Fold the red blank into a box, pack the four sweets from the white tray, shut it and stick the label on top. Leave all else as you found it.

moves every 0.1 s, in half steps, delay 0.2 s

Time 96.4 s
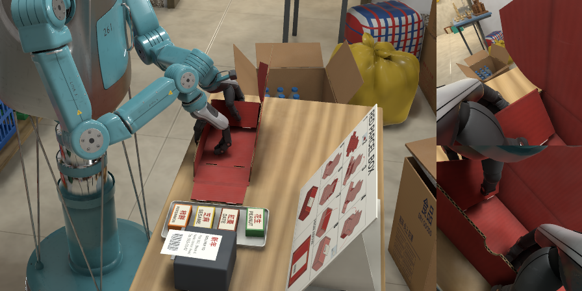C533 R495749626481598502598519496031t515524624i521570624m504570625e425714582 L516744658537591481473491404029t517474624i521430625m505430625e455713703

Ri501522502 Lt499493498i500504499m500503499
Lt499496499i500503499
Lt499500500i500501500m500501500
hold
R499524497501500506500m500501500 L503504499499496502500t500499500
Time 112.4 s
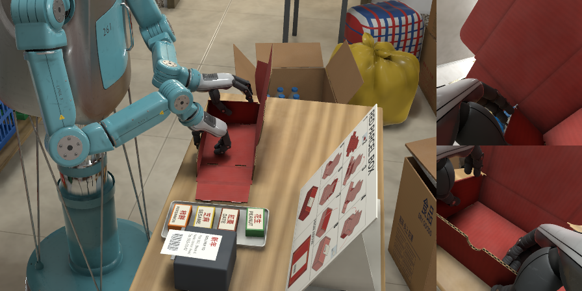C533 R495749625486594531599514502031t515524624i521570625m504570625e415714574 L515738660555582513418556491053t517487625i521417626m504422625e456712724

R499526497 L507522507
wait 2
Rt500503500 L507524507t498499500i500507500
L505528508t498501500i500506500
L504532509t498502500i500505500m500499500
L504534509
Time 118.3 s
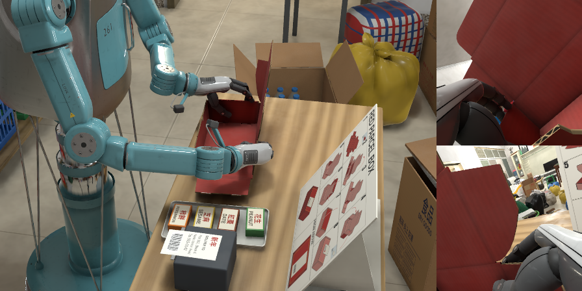C533 R526739610508542590600501491002t515534624i521551625m504551625e428711574 L514740661557581513419558491056t516484625i521407625m503420626e455713725

Rt504534481m500490494
Rt504535481i498475486m501488494
hold
hold
hold
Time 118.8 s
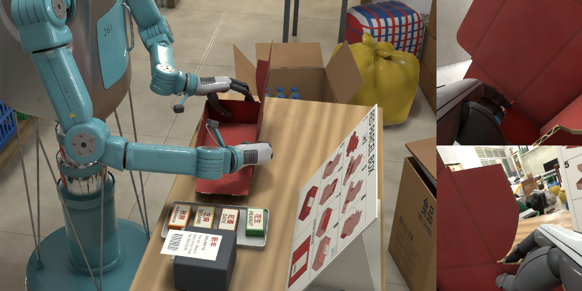C533 R526739611508542590600501490000t516539623i521550624m504549624e428711574 L514740661557581513419558491056t516484625i521406625m503420626e455713725

hold
hold
R503508499
R501514498
R501518498
R501518498
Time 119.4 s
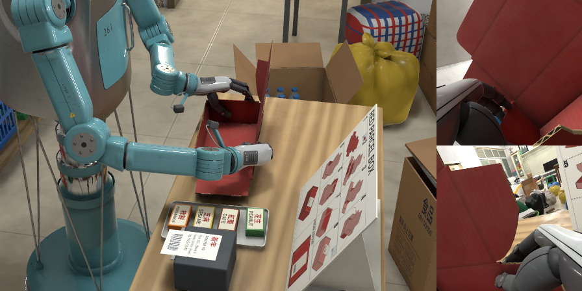C533 R526741610508542590600501490000t516538623i521550625m507549624e428711574 L514740661557581513419558491056t516484625i522406625m503420626e455713725

R498516499
R497512501i498476486m499488492
R494512501
R494512501
R492512502
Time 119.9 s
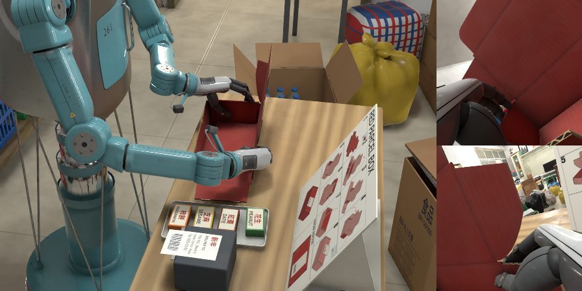C533 R526742610509542591600500490000t516539623i521550625m503549624e428711575 L514740661557581513419558491055t516484625i522406625m503420625e455713725

R492512502m503489494
R490512501
hold
R493512500
hold
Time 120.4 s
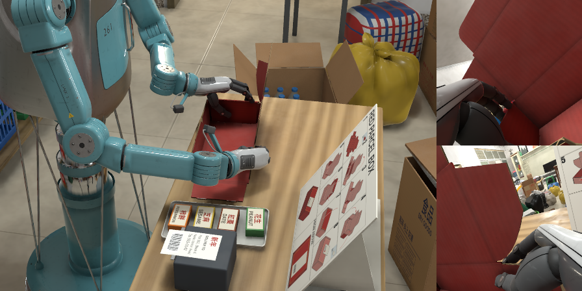C533 R524742610509542590600500490000t516539623i521550625m502549624e426711575 L514740661557581513419558491056t515484625i522406625m503420626e455713725

hold
hold
hold
R503502499500500500500t502534481m503488493 L503502499500500500500
hold
Li499515500
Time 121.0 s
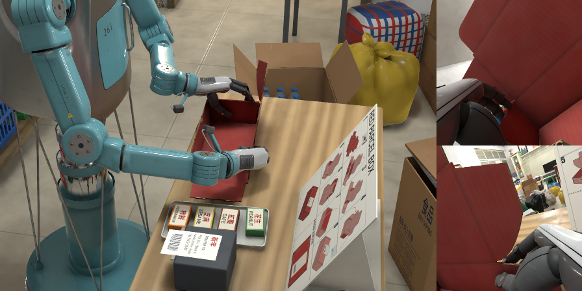C533 R524742610509541591600500490000t516538623i521550625m503549624e426712575 L515740661558580513420560492054t515484625i522409625m503421626e455713725

hold
hold
R500506500499500497500 Lt500503500i499507500m501497500
R500512500499500494500 Li499508500
R497514501498500492500 Li499510500m501497500
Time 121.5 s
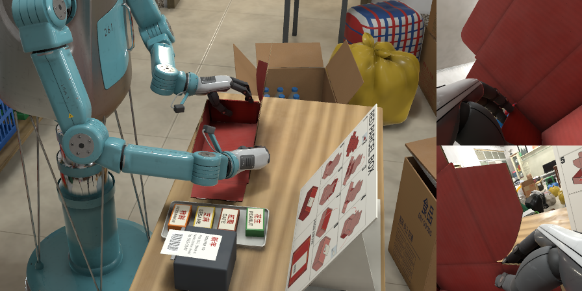C533 R525742610510541591599499490000t516538623i521550625m505549624e426712575 L515739661559580513420560491052t515485625i522413625m504421625e455713725

R497516501496500491500 Li499511500
R494518501496500491500 Li499512499m500499500
R493518500498500492500 Li499514499
R492518502497498493500 Li499515499m500501500
R489520502495498492500 Li499515499
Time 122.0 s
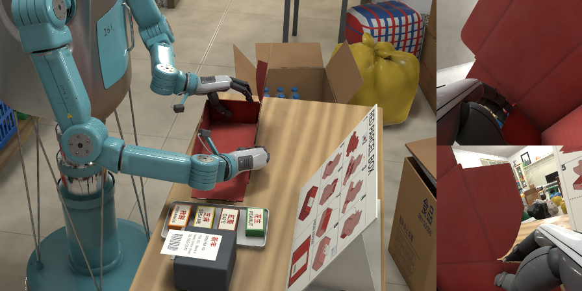C533 R524743610514541590599490489000t518539623i521551625m505548624e425712577 L515739661559580513420560491056t515487625i521414625m504418625e455713725

R489520502495500492500 Li499516499
R489520502497500493500t503535480m500489493 Li499517499
L496516502i499518499
R492520502 L496520502i499519498
L495522504
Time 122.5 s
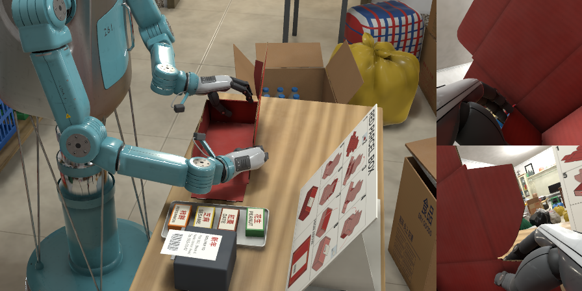C533 R524743610517540590598482489000t519540623i521552625m504549624e424713579 L515739661559580513421560491055t515487625i521415625m504419625e455713725

L495526504i499520498
L494528506i499521498
L494530506i499523498
Li499525497
R494520501 L497530505i499526497
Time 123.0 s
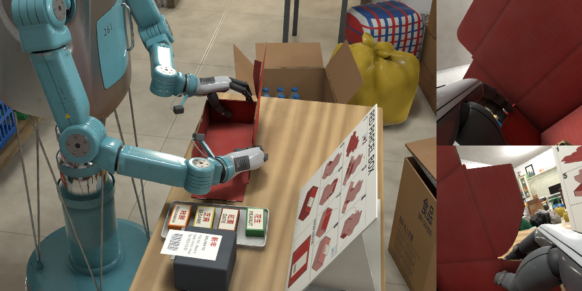C533 R523743610517540590598482490000t519540623i521552625m504549624e424713579 L515739661561579512422562491056t515487625i521413625m504418625e455713725

Li499527496m500502500
L497528505i499528496
Li499529496
Li499523498
L494514506t500496500i499506500m500501500
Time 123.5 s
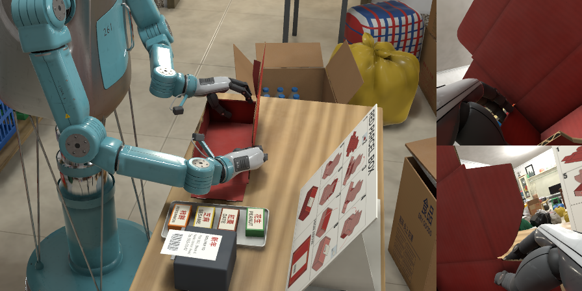C533 R523743610517540590598482490000t519540623i521552625m504549624e424713579 L515740661561578512422562491056t515487625i522414625m504418625e455713725

L488494507i499502500m500501500
L483468508t500496500i499501500m500501500
L476442511t500493499i499505500m500503499
L474434522500498504500t498493499i500504500m500503499e480504513
L481438540501496503500t498492499i500505500m500504500e467506522
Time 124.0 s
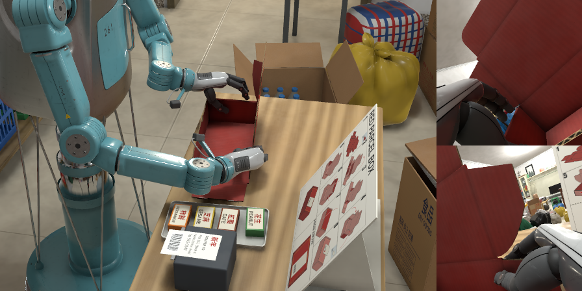C533 R524743610517540590598482490000t519540622i521552625m504549624e424714579 L511733662558581513420559492051t518483625i521415625m504420625e454713727

L495450561501492503500t497492499i500505500m500504500e459506531
L507464575501490503500t499492499i500506500m500505500e466500542
L516472583502488504500t500492498i500507499m500505499
L521474587502488504500t499501501i500504500m500504501
L530476583501488503500i500504500m500504500
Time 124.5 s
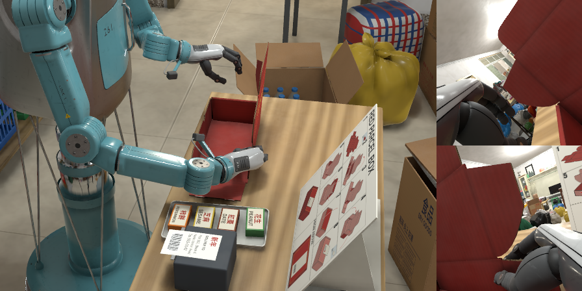C533 R523743610517540590598482490000t519540623i521552625m504549624e424713579 L510720681554583517418556485028t516470623i521425625m504427624e446713737

L542476579501490503500i500504501m500504501
L553478574501490503500i500505500
L556480571501490503500t500498500i500502500m500501500
L543484551502492501500t499500500i500503500m500501500
L521492523t500501500
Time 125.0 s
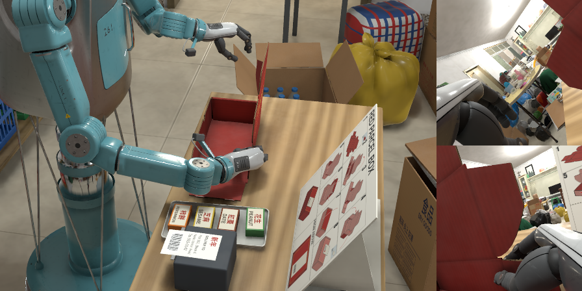C533 R523743610517540590598482490000t519540623i521552625m504549624e424713579 L522714702550584522419554478027t515473624i521430625m504431625e450707750

hold
hold
hold
L504500498498500499500
L509492496495502492500
L519484496492502486500
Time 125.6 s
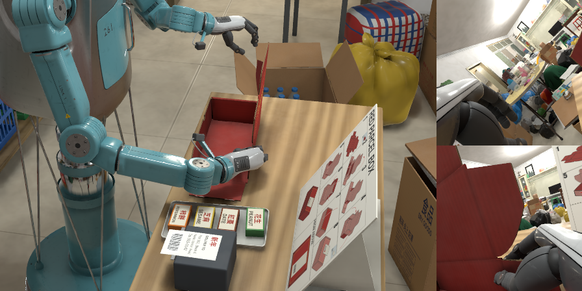C533 R523743610517540590598482490000t519540623i521552625m504549624e424713579 L524713703550584522419555477027t515474624i521432626m504432625e451706752

L528476494489504481500
L534466491485506476500
L541456488482508469500e498498506
L543446485480512464500e494498506
L542438482478516460500e495496508
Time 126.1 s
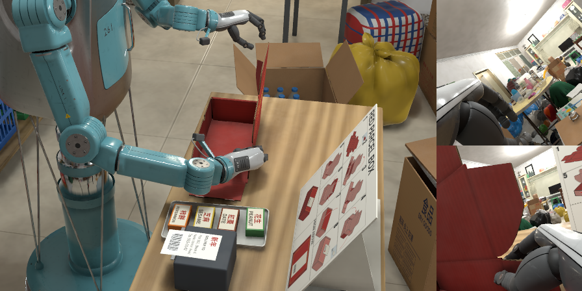C533 R523743610517540590598482490000t519540623i521552625m504549624e424713579 L531705701566574511430566474027t515474624i521432626m504432625e451705753

L539430480477522457500e495494511
L534424477479526456500e496494514
L527422472480532457500e496494514
L520424468481538459500e496492514
L509432463486544463500e495492516
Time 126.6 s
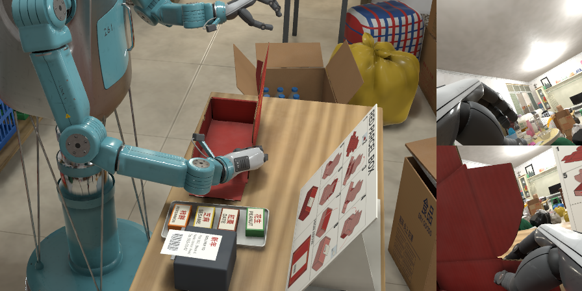C533 R523743610517540590598482490000t519540623i521552625m504549624e424713579 L541685694588544482453583471027t515474624i521432626m504432625e450704756

L499440461492548469500e493492515
L491456459496552476500e492492516
L484472459502556482500e495490516
L480490461507556493500e493492515
L479508470508554505500e494496510
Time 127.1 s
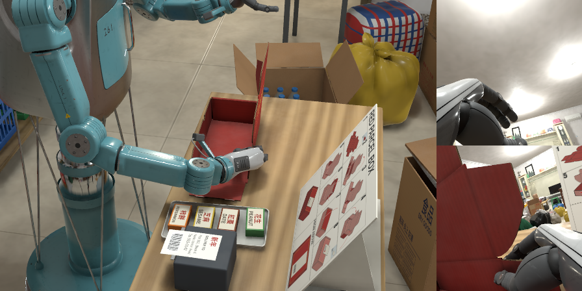C533 R523743610517540590598482490000t519540623i521552625m504549624e424713579 L540670682579519442465592483027t515474624i521432626m504432625e449701760

L481522481507550519500e491498506
L485536493508544529500e491500504
L487548506511538538500e491500504
L491564518517530548500e491500504
L493568529517522551500e492500505
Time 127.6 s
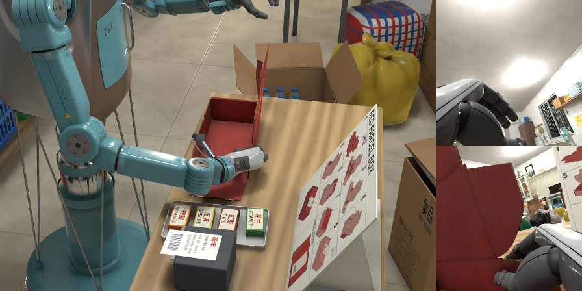C533 R523743610517540590598482490000t519540623i521552625m504549624e424713579 L534677678543536417447584509027t515474624i521432626m504432625e447700762

L497570538518512554500e494498506
L497570546518504557500e494498506
L497566553518498557500e494496506
L497562557516492553500e494498506
L497554557514488549500e495498504
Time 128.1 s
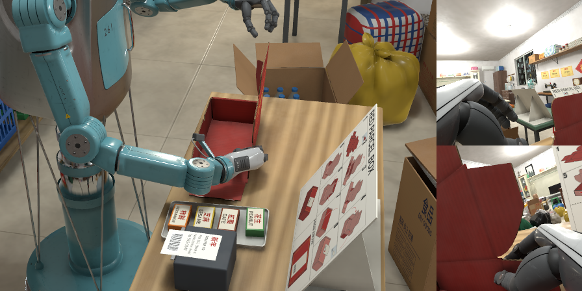C533 R523743610517540590598482490000t519540623i521552625m504549624e424713579 L531696689510561422415546525027t515474624i521432626m504432625e444700763

L496548552514486545500e495498504
L496538547511486538500e498498503
L496532540508488531500e498498503
L497524531508490524500e499498502
L498516522506492516500e499498502
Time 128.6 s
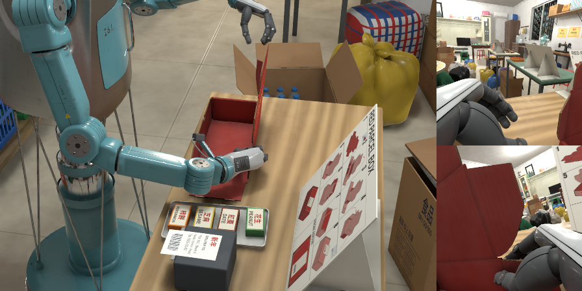C533 R523743610517540590598482490000t519540623i521552625m504549624e424714579 L529708703493569428402508517027t515474624i521432626m504432625e443700764

L500510512504494509500e499500502
hold
hold
hold
hold
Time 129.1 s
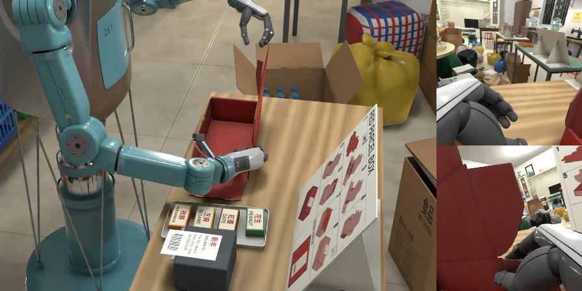C533 R523743610517540590598482490000t519540623i521552625m504549624e424714579 L528710706491571430401500513027t515474624i521432626m504432625e443700764

hold
L501498498
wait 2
L502502494t500499500
R494520501 L505510470494502501500
R494522501 L508518443492502502500
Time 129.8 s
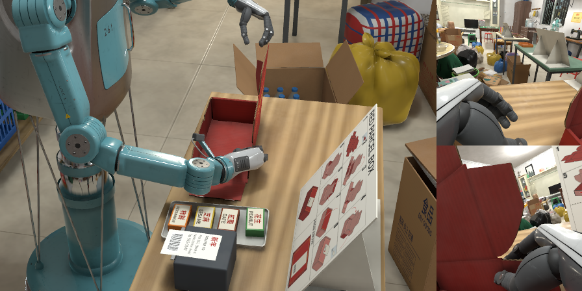C533 R523743610517540590598482490000t519540623i521552625m504549624e424713579 L528710706491571430401500513027t515474624i521432626m504432625e443700764

L508524427490502501500
R494524501 L508524424489502502500
L510522425489504502500
R494524501 L508522427489502502500
L497516430487502501500
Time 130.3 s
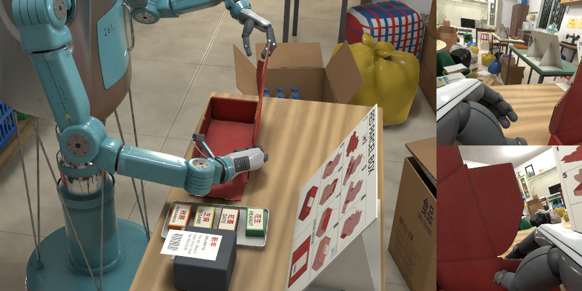C533 R524743610517540590598482489000t520541622i521552625m504549624e424713579 L530715688488564424401500516026t515474624i521432626m504432625e447706754

L483510434487500501500
R492522502 L461504454
L444502472497498501500
L439502480500494500500e440516490
L446502477500488500500
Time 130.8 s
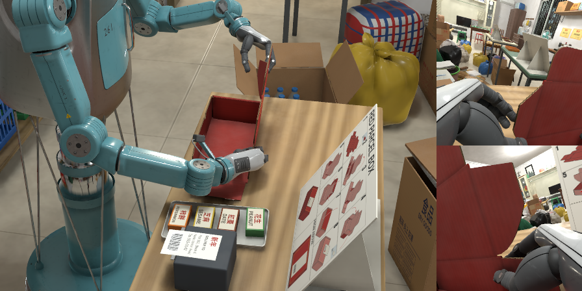C533 R524744610517540590598482490000t521541622i521553625m504549624e424713579 L524717674487558419401500516026t515474624i521432626m504432625e442711747

R494522501 L455502467500480500500
L467502455500476500500
L480500449499474502500
L491500444499476502500e466518426
L499502442500478500500i501501499e480512435
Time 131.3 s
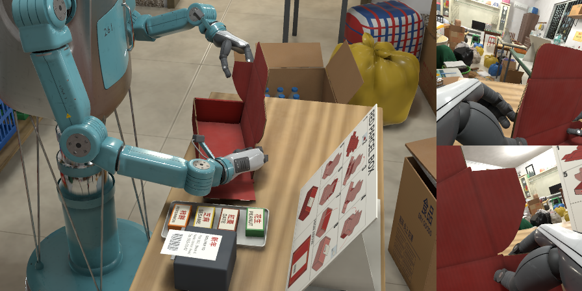C533 R523744610517540590598482490000t521542622i521553626m503550624e424713579 L513717666500558418400500500027t515474624i521432626m504432625e426716735

L506502442500478500500e489508439
L517502444500480500500e503506443
L527502451500482500500i500502500m500501500e518504452
L532502461502488501500e531502470
Rt500531482 L534500472500492500500e539500484
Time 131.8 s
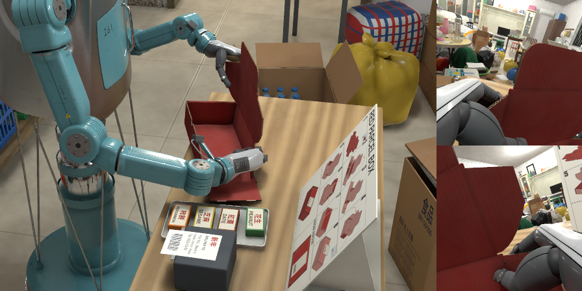C533 R523744610516540590598482491000t521542622i521553626m503550624e424713579 L515717653517557420402500479027t515474624i522432625m504432626e425719719

L532502480500494500500e537500495
L526504486e530500498
L516504489e518498497
Li499500500e507498497
hold
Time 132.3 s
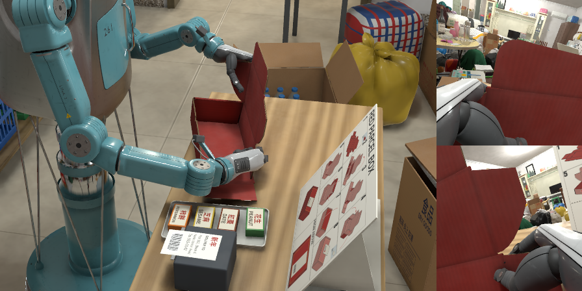C533 R523744610517541590598482490000t522543621i521554626m503550624e424713579 L522717648522557421404500473026t515474624i522433625m504433626e433718718

hold
L502502501t500503500i500497500m500497500e509500515
L504496512500504500500e521498535
L506486528500506500500t500504500i500495500m500496500e528494553
L505478541500506500500t500502500i500497500m500498500e525490558
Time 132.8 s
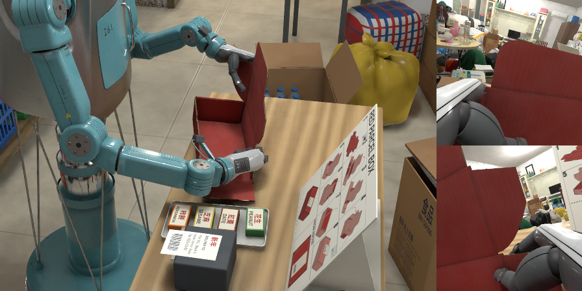C533 R523744610517540590598482490000t522543621i521554626m503550624e424713579 L523716648522557421404500474029t515475624i521432625m504431626e435718721

L502472549500506500500t500502500i500497500m500498500
L499466549t500502500i500499500
L497464550500504500500
L494468551500506500500t500499500i500501500
L496476554500506500500t500499500m500501500
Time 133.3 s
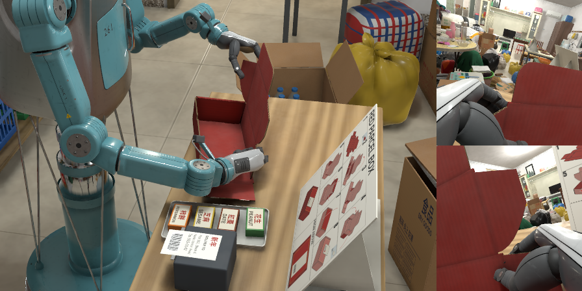C533 R524744610517541590598482490000t522543621i521554626m503550624e424713579 L523709660518557420402500478036t515479624i521427625m504428626e439715735

L497484557502506501500t500497500i500502500m500503500
L497490560t500496499m500502499
L499494561500502500500t501487497i500507498m500505498
L502496560t500498500i500503500m500502500
L502498556500502500500t501491498i500506499m500503499
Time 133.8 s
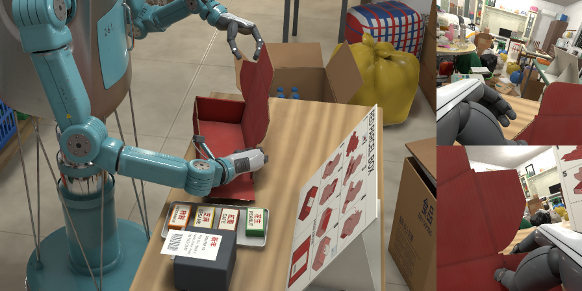C533 R524744610517540590598482490000t522543621i521554626m503550624e424713579 L521704675515557419402500482030t515475624i521430625m504430625e438709751

R494512501497502508500 L502500534t499505501i500498501m500499501
R494504501498504515500 L501500513i500498501m500499501
R496500502498506515500 Lm500499501
R499494502499508513500
R501492503501510510500
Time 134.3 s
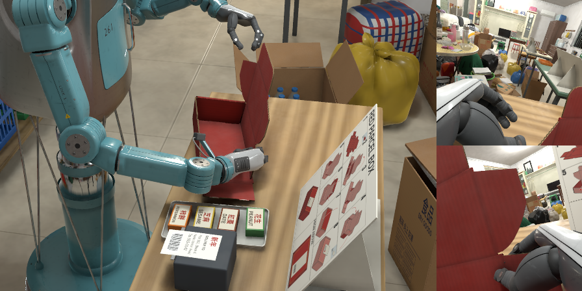C533 R523744610516542589599488488000t522543622i521554626m503549624e422713577 L522703685514557419401500483026t515473624i521432625m504432625e436705758

R502494501500510507500
R500498500500506504500m502490494
hold
hold
hold
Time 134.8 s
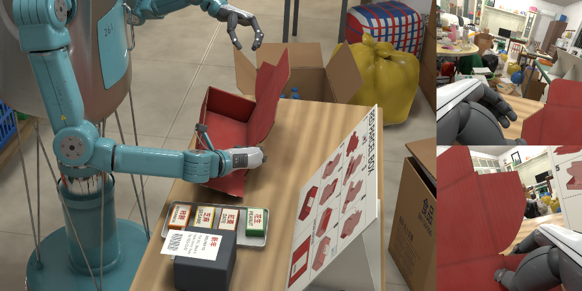C533 R523743610519544588598495482000t521543622i521554626m502548624e420714577 L521703684514557419401500483028t515474624i521431626m504432625e436705758

hold
hold
R498500499 L499502502
hold
hold
R500500500
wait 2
R499500502500500496500
R500502500500500488500
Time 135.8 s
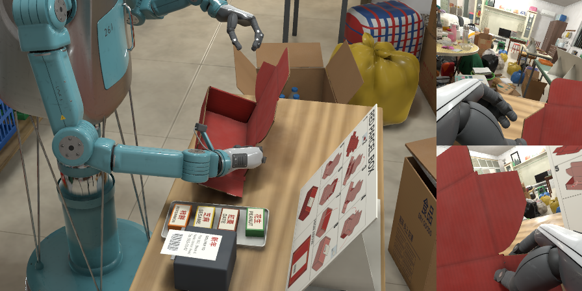C533 R523743610519544588598495482000t521543622i521554626m502548624e420714576 L521704685514557419401500483028t515474624i521431626m504432625e435705758

R498502499500500486500
R497502501501500487500
R499502502501500487500
R500504500501502487500
R500502500501502491500
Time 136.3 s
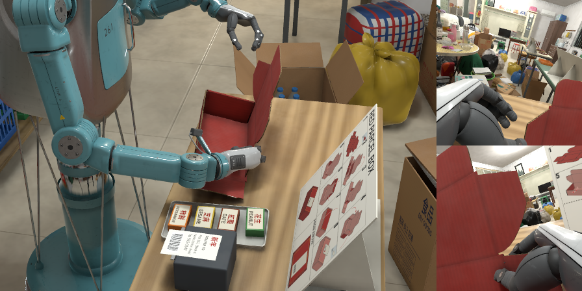C533 R523743610523541588597483482000t521543622i521554626m502548624e419715580 L521704685514557419401500483028t515474624i521431626m504432625e435705758

hold
hold
Rt499524488i498479489m503493496
Rt499509497i499492497m501498499
Rt500499500i500501500m499500500
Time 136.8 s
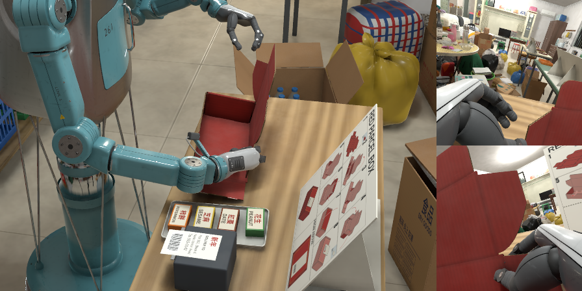C533 R523743610526540588596480481000t521542622i521554626m503549624e419715582 L521704685514557419401500483028t515474624i521431626m504432625e435705758

Rm498500500
Rt500499499i500502500m499501499
Rt500499500i500502500m500501499
Rt499495500i500506500m500506499
Rt497486502i500511500m500515500
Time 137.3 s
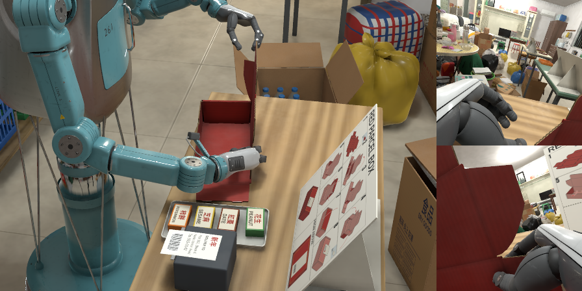C533 R523743610526540588596480481000t521539622i521556626m501552625e419715582 L521704685514557419401500483028t515474624i521431626m504432625e435705758

Rt495480501i500515499m501519500
Rt496487502i500511500m501514501
Rt497495501i500506500m502507501
hold
Rt499501500
